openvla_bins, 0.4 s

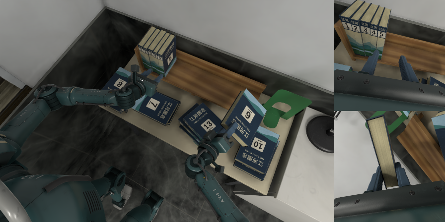R 230 55 706, 69 -57 45, -41 20 89, 29. L -51 -158 841, 46 -55 70, 87 43 -23, 47. Base. Camera 1695, -7 -38 -92

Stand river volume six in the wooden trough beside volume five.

79 72 117 150 65 167 0 144 175 109 205 159 108 143 128 128 128
